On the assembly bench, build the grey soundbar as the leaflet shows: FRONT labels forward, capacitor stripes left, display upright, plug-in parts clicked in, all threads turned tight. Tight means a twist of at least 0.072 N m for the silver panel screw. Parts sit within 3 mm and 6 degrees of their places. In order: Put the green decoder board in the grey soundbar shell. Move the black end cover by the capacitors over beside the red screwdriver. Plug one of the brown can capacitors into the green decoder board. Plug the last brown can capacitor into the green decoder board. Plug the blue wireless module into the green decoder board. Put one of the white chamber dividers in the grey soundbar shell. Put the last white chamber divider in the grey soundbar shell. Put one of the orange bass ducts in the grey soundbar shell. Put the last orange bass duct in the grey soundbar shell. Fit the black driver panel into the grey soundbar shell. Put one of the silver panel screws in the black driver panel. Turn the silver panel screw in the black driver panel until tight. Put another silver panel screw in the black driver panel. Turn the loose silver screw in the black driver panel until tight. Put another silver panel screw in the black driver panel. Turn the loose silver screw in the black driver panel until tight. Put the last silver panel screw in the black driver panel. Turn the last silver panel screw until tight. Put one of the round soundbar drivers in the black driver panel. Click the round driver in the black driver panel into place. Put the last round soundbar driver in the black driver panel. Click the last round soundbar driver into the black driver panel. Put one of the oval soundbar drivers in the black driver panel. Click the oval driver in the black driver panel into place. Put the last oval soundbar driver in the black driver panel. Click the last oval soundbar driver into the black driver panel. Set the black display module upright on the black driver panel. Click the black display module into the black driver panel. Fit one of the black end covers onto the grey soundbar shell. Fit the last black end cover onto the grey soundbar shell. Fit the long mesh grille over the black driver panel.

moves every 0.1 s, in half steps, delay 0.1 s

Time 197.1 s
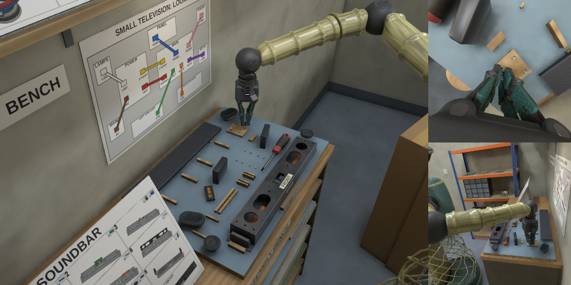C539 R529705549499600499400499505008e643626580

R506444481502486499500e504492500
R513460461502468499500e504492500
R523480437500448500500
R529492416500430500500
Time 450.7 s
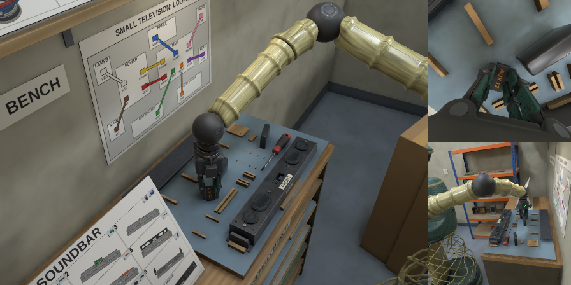C539 R494714465499600499599501515025e582612533

hold
R499476498
R499452498
R502438499
R504438500500496500500
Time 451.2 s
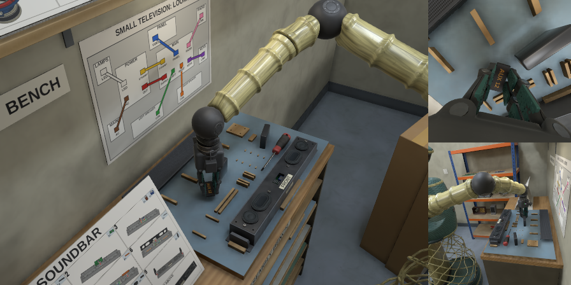C539 R495705465499600499599501515025e584608534

R513446502502482499500
R524460503502462499500
R541476508500440500500
R553490510499422498500
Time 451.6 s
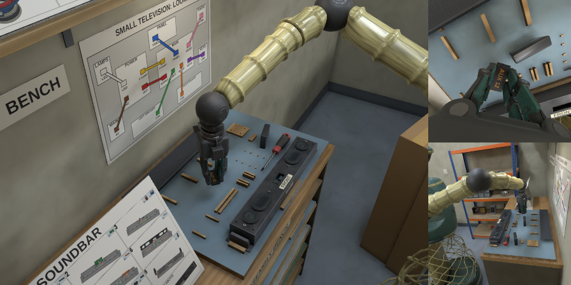C539 R500697465499600500591501541025e589604538

R560496513499412498500
R561496512500408500500e537520548
R561496512500408500500
R561498512499408498500
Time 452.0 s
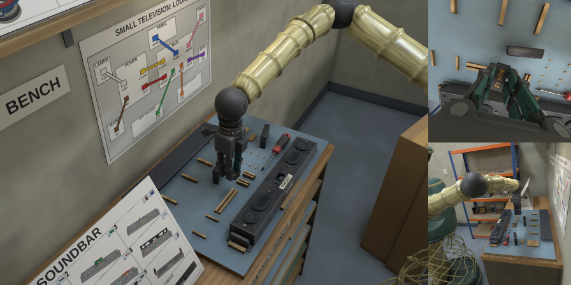C539 R513696468499600500546501589025e597607548

R561500512499408498500
R561502512500406500500
R561504512500406500500
R561504512502408499500e535524536
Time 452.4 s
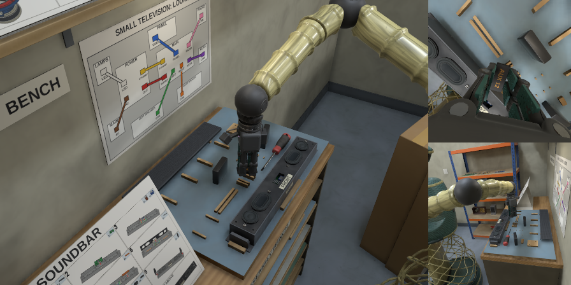C539 R528697471499600499470500595025e606610556

R557504512501414497500
R551506511499422498500
R543504508499434498500
R533502507500450500500
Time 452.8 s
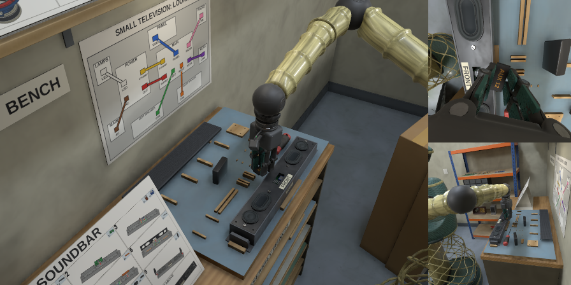C539 R537698473500600499428500569025e613615563

R522500502500466500500
R512500501500482500500
R504500500502492499500
R503500501502496499500
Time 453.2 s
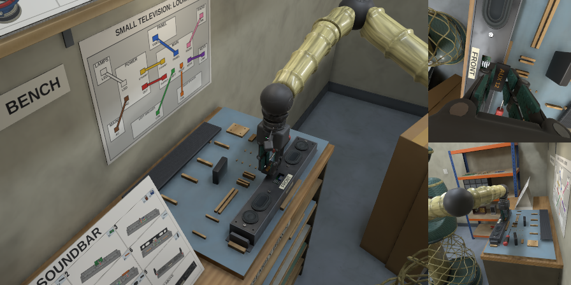C539 R540698474500600500417500556025e615615564

hold
hold
hold
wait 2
R509500488499500503500
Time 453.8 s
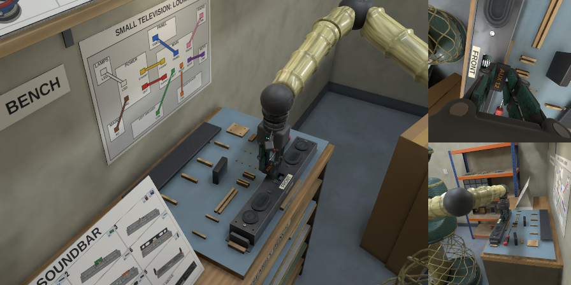C539 R541698474500600500417500555025e615615564

R519502476501498506500
R525502471502498508500
R525502471501500506500
R518508479500500504500
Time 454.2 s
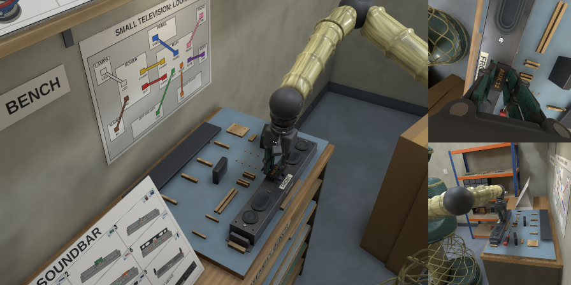C539 R545699469495600501416495555025e615614564

R510512490
R504514495
R502512499
R502508499
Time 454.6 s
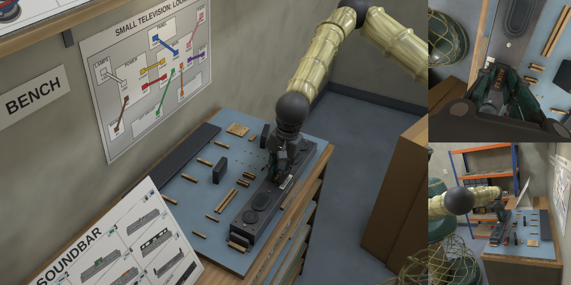C539 R546701467494600501416495555025e614614564

hold
R504500500
R507500501
R504500503499500494500
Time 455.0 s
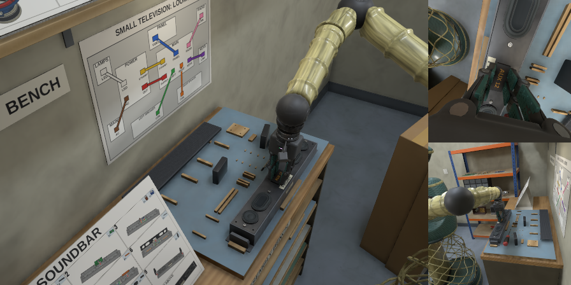C539 R547702467494600501416495555025e615615564

R500500500498500488500
R497502499
R497500499500500496510
R499498498500500500508e498508501
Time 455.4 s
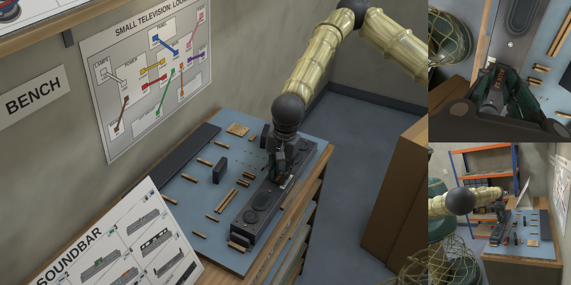C539 R547702468500600500416500555035e613615563

hold
hold
hold
R499492498
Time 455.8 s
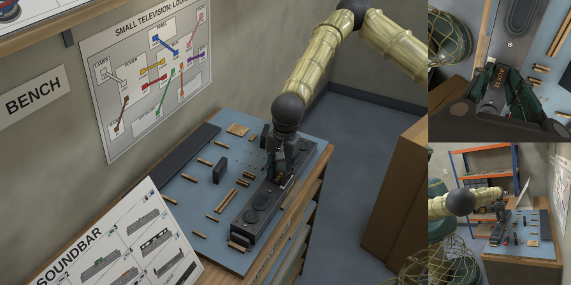C539 R547702467500600500416500555033e614616564

R499486498
R500488500
R500494500500500500479
hold
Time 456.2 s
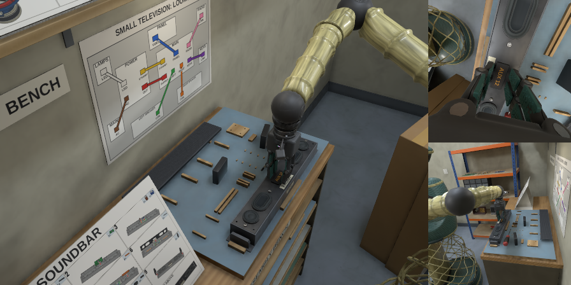C539 R547700467500600500416500555021e614615564

R499500498
R499504498
R500508500
R500512500
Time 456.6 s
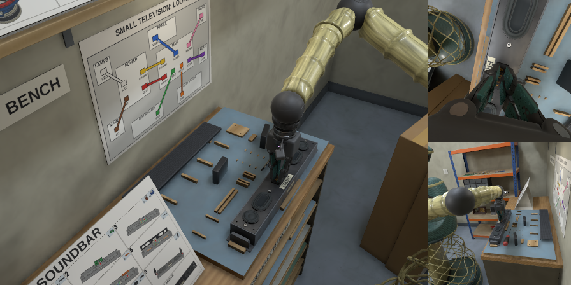C539 R547701467500600500416500555012e614615563

R500514500
R500518500
R500524500
R499524498
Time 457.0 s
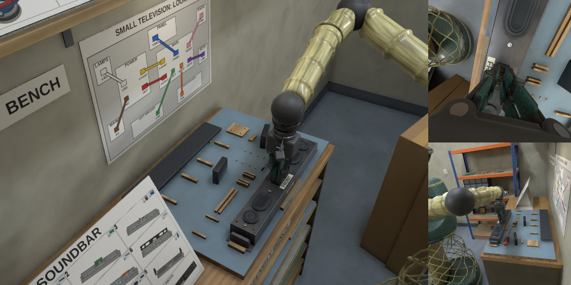C539 R547701467500600500416500555012e613616563

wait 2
R500510500
R500496500500500500522
R500494500
hold
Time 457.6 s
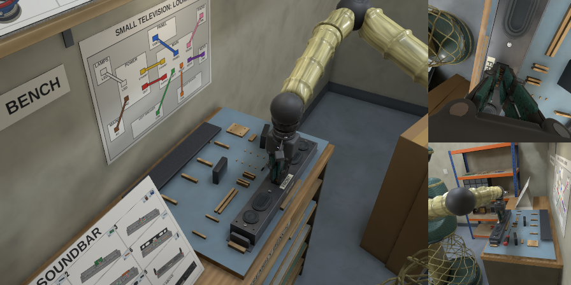C539 R547701467500600500416500555034e614615563

hold
hold
R499506498
R501512497
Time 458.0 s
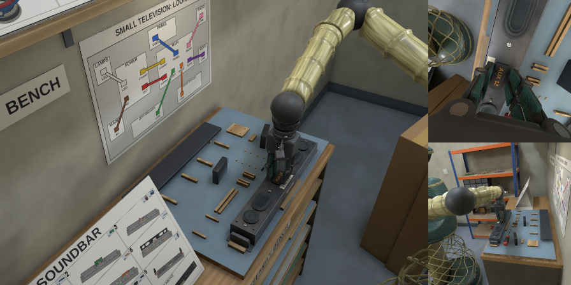C539 R547701467500600500416500555034e614615563

R502510499
R500504500
hold
R500500500500500500483
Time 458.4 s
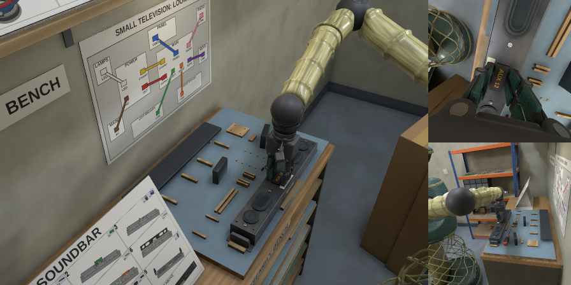C539 R547702467500600500416500555034e613616563

hold
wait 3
R499496498
R499494498
hold
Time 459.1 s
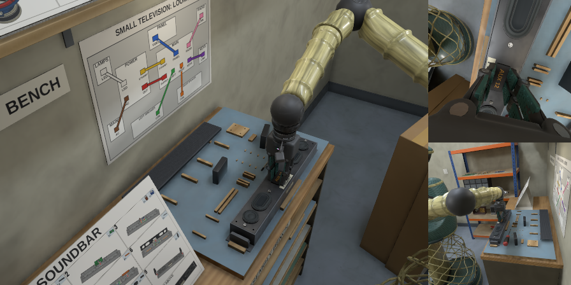C539 R547702467500600499416500555025e613616563

R500492500
hold
hold
R501496497
R501498497
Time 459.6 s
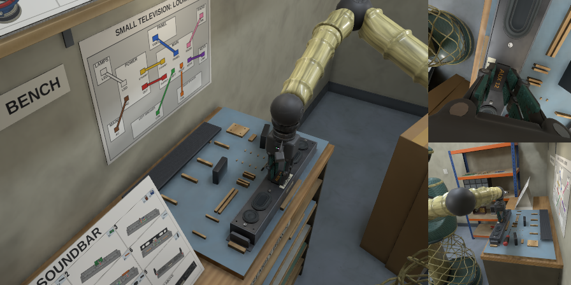C539 R547702468500600499416500555025e613615563

R500502500500500500510
R500500500500500500508
hold
hold
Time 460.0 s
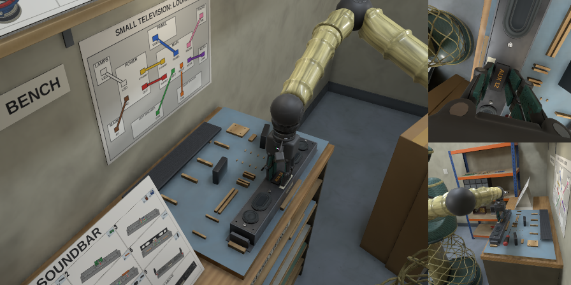C539 R547702467500600499416500555033e613616563

R500498500
R494478501
R482460505500498500500
R454464516500496500503e494494494
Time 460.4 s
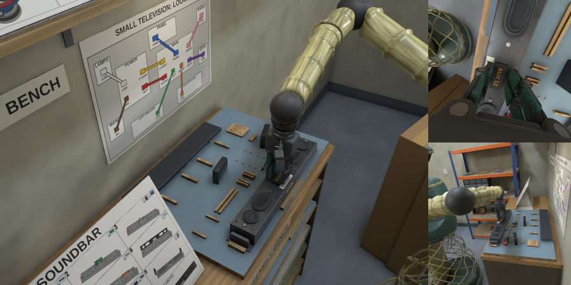C539 R545698468500600499416500554033e614614563

R423476526500494500505e480504488
R403490535500494500500
R397496537500494500500
R397500537500492500500
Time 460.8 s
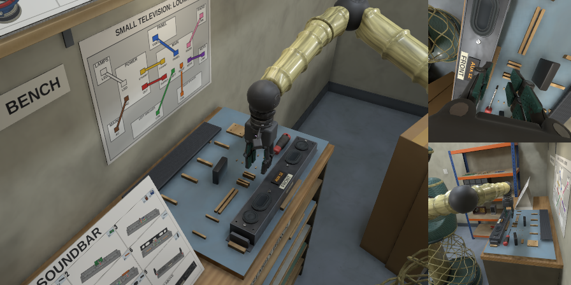C539 R526695475500600499414501551038e608615560

R399504536501492502504
R409508533501494502500
R426508527501494502500
R450504518
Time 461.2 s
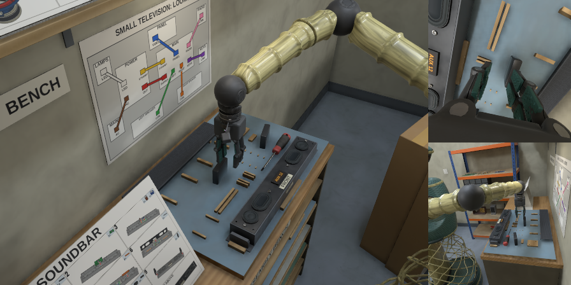C539 R507696483501600499411501546042e600617554

R471502509
R486500503
R494500501501498502500
Re499508503
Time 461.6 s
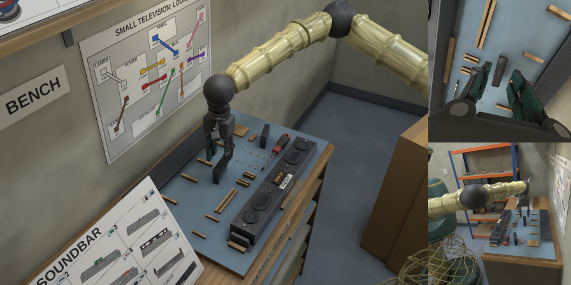C539 R502696484500600499411500545042e599617553

hold
hold
hold
R504516498500500500489
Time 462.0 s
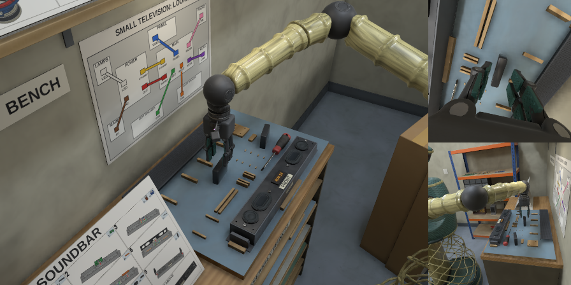C539 R502697484500600500411500545042e599618553

R504530500
R503532501
R500522500
R502512499
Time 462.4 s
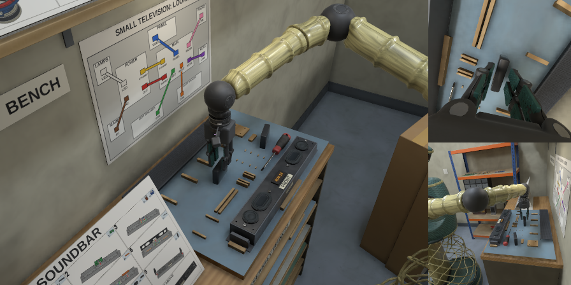C539 R503703484500600499411500545031e598620553

hold
hold
R500500500500498500480
hold
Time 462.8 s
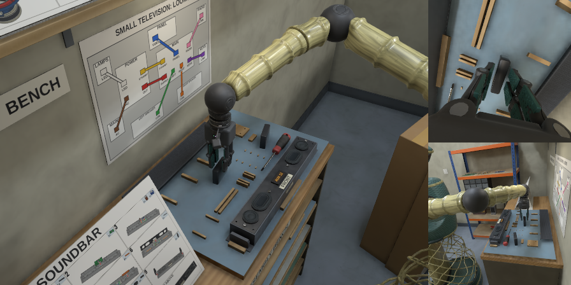C539 R503703484500600499410500544028e598621554

hold
hold
hold
hold
R502478492500496500500
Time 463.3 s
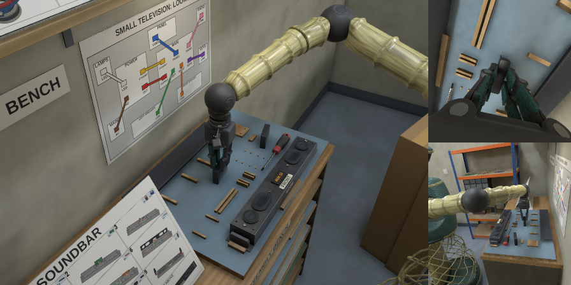C539 R503703484500600499410500544020e598621554

R503460480500490500500
R506460456500474500500
R508472432500458500500
R510476413500446500500
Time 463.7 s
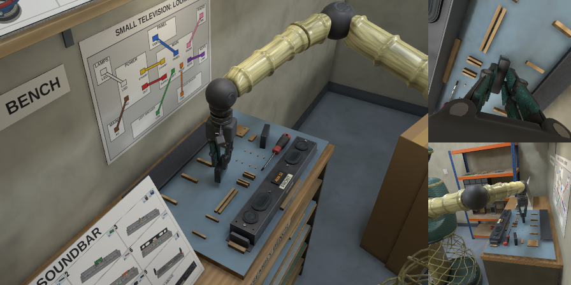C539 R504696476500600499404500527020e596617551

R511474403500438500500
R514472395500434500500
R513474395500434500500
R513476398500434500500e457500450
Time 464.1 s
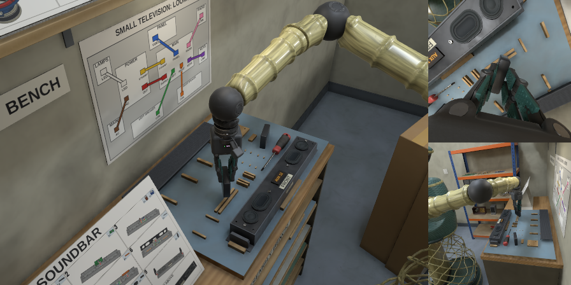C539 R507690454500600500402500479020e588614541

R513474398500434500500
R514474399498436501500
R513474402498438501500
R511478412500444500500
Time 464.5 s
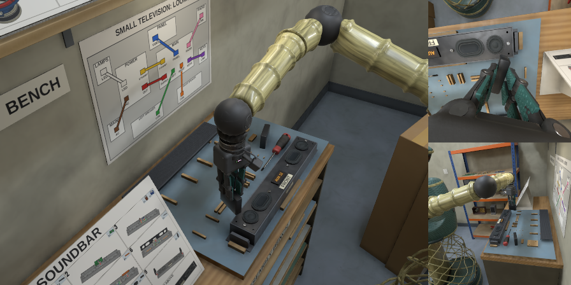C539 R510685432500600500423500436020e579613529

R509486425500454500500
R507506446499466498500
R506526465497478499500
R502530483498488501500
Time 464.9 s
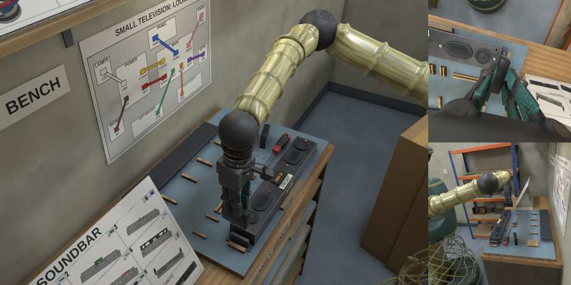C539 R511686420500600500443500418020e573614521

R500522496
R500512500
R502506499
hold
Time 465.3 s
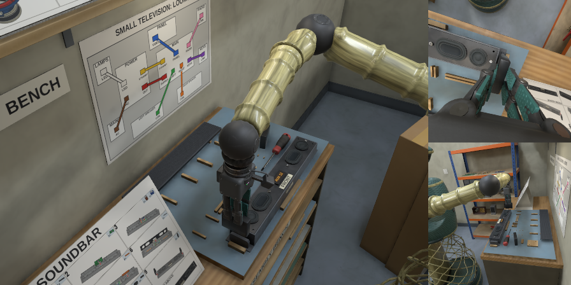C539 R511689419500600500445499416020e573616521

R500500500
hold
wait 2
R511506494
R519514490
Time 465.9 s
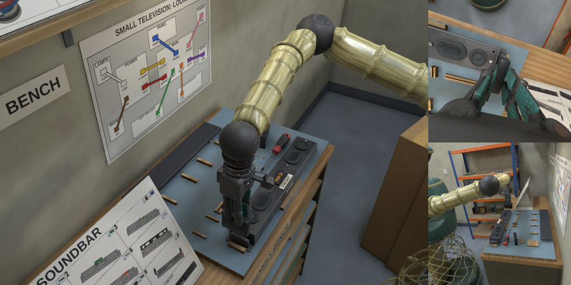C539 R512690419500600499445499417020e573616521

R516522491
R507526496
R502524499
R500518500
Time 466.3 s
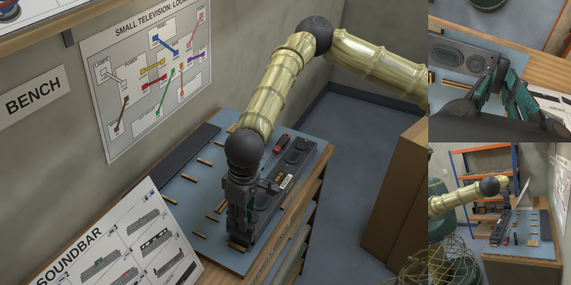C539 R514695418500600500445500417020e572618521

R500510500
hold
hold
hold
R499508498505500497500
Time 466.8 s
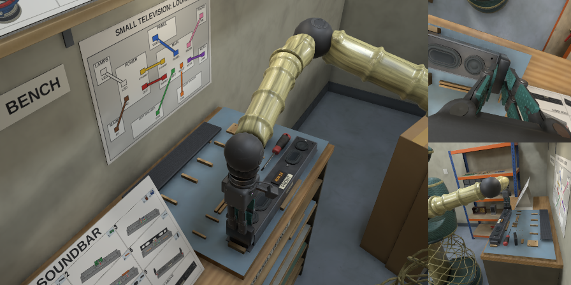C539 R514696418500600500445499417020e572619521

R499520498509500495500
R501524497
R500520500
R501514502496500502500
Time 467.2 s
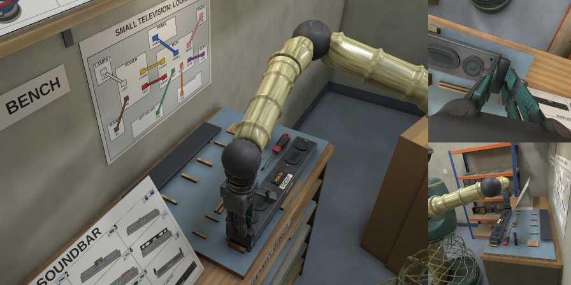C539 R514701418502600503445504417020e570620518

R501512502493500504500
R500512500
R502512499
R501516497
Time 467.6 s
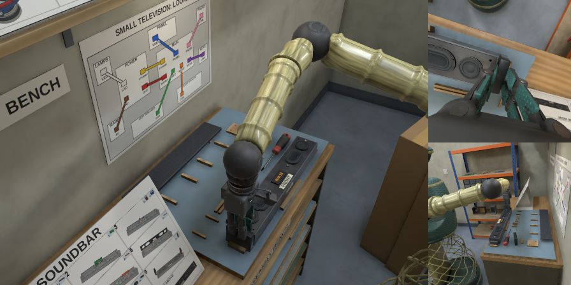C539 R514702418500600500445500417020e571621521

R499520498
R500520500
hold
hold
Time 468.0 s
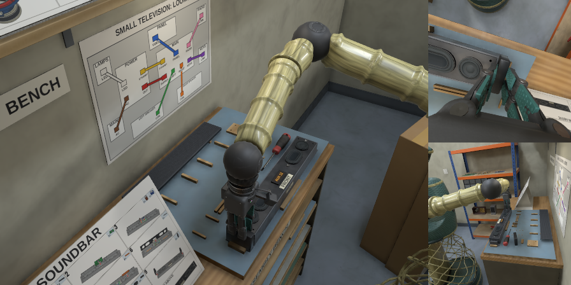C539 R514702418500600500445500417020e571621521

R499510498
R499502498
R499496498
R499492498
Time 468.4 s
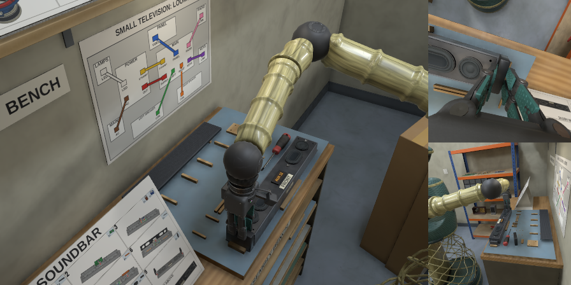C539 R514702418500600500445500417020e571621521

hold
hold
hold
R502496499
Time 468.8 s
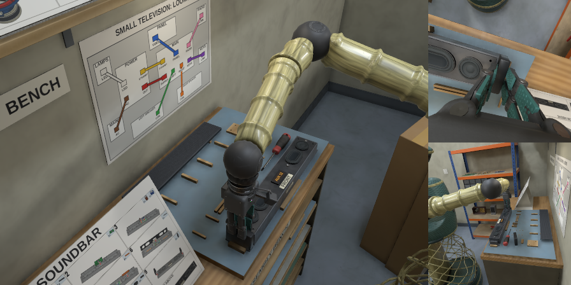C539 R514701418500600500445500417020e571621521

hold
R500500500e497508499
R500504500502500499510
R500504500502500499507
hold
